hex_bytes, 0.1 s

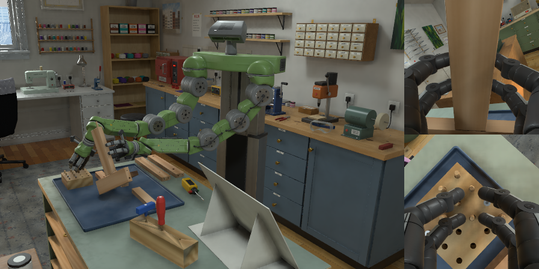R -611 666 1694, -49 87 11, 21 0 98, 15, tips 18 -15 146, 18 16 147, -18 16 147, -18 -16 146. L -403 505 1469, -56 -16 -82, -75 51 41, 42, tips 19 30 145, 18 -29 144, -18 -29 144, -18 30 145. Base. Camera 747, 0 28 96, 100 -2 0

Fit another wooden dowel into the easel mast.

7F4802822800800800E13800800800800800800800800800800800800800800800800800800C80800800800800800800800800800800800800800800800
